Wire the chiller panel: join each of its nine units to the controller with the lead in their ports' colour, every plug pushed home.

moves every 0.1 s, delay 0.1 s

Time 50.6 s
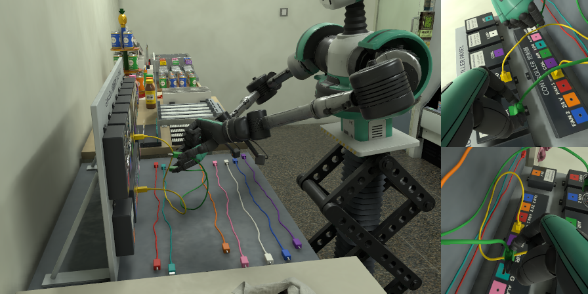C519 R461627556415553502498501400003t514535624i519559626m507545562r490543556l478542551e538582653 L472596508412540474530504405003t516466624i515441626m507455563r490457556l478458551e573541440

R469511486500489502500t504520493i500479492 L464502504498508499500
R477508491500492502500 L474502502499506499500
R488504496t505520493 L486500501
R496500498500498500500t505518494i503482493 Lt501483494i503517493
R500499500t501511497i502486496 Lt500489497i502511496
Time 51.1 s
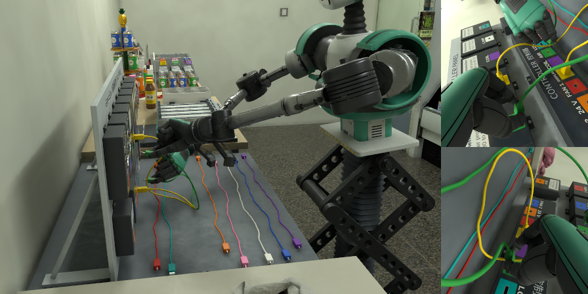C519 R447632549414550487515501401003t515534624i515559626m507545562r490543556l478542551e529577644 L455596511410541486515499401003t516466624i516441626m507455563r490457556l478458551e563541446

Rt500509497i502488496 Lt500491497i502509497
L500500500
Rt501511497
Li501510497
L500500500
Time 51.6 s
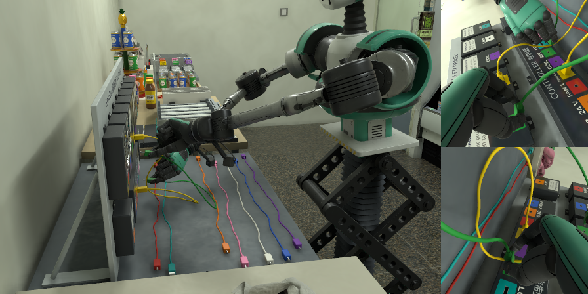C519 R447632549415550486516501401004t515533624i516559626m507545562r490543556l478542551e528576643 L455596511410541486516500401004t515466624i516440626m507455563r490457556l478458551e563541446

hold
hold
R499499499 L497498500
R497498498500501500500 L495496500
R496497498 L494495500500501500500
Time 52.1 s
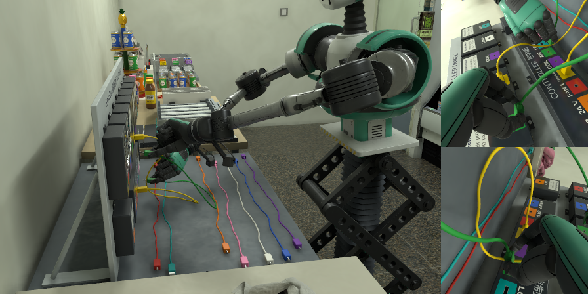C519 R447632549414550487516501401004t515533625i516559626m507545562r490543556l478542551e528576643 L454596510410541485516500401004t515466624i516440626m507455563r490457556l478458551e562541447

R496497498500501499500t501510498i502489497 L494496500
R496497498m500500501 L494497499t501492498i501509497
R496498498t501510497 L495498499
R496499499t501511497r500500501 L496498499m500500501r500500501l500500501
R496499500 L496498499i501508498
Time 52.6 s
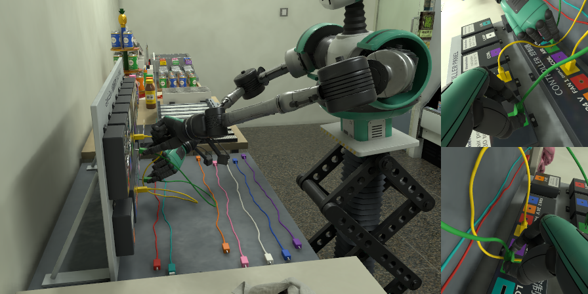C519 R445631548415551488515501401004t515532625i516559626m507545563r490543556l478542551e527575641 L451594510410541486515500401004t515467624i516440626m507455563r490457556l478458551e561541448

R497498500 L497497500
R498497500 L498496500
R497497500 L497495499t500490497i501510497
R496497500 L496495498t500488496i502512496
Rt501512497i502488496 Lt500486496i502514495m500500499r500499499
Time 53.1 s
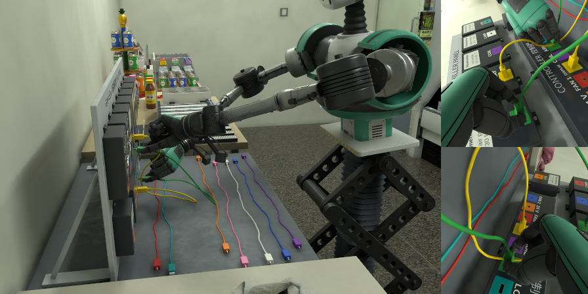C519 R443630548415551488515501401004t515533625i516559626m507545563r490543557l478542551e526573641 L450593510410541486515500401004t516466624i515440626m507455563r490457557l478458552e560540449

Rt501514496i502486495 Lt500485495i502516494l501500499
Rt501515495i502485494r500500499 Lt500484495i503517494
Rt501517495i502483494 Lt500483494i503517494
Rt501519494i502482493
Ri503481493
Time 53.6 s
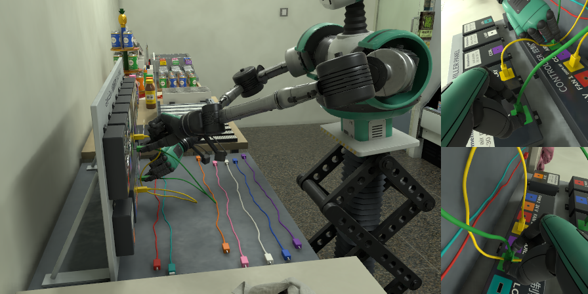C519 R443629547415551488515501401004t516533625i516558626m507545563r490543556l478542551e525573641 L450592510410542487515500401003t516466624i516441626m507455563r490457556l478458551e560539449

Rt501520493i503480492m500500499
Rt502525490i505475489m499500500 L497499499499500500500t501478491i504523490m500500501
R496500501t504535484i507466482 L495498498t502468486i506532484l500500501
R494500501t504535483 L494498497t503468485i506533483
R493500501501500501500i507465481 L493499497
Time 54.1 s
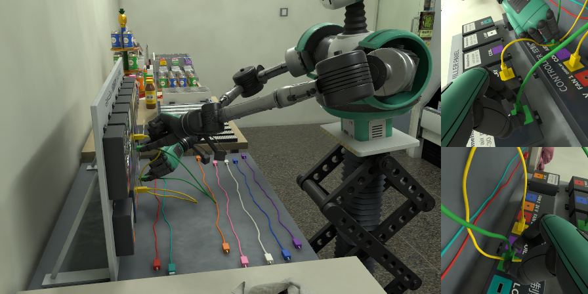C519 R443629547415551487515501401003t516534625i516558626m506545563r490543556l478542551e525573640 L449592510410542487514499401002t516465624i517441626m507455563r490457556l478458551e560538449

R492500500 L491500497m500500499
R492500501 L491500497499500500500
R491500501500500500500 L492499496
R489501501501500500500 L490499496
R489501501 L489500496
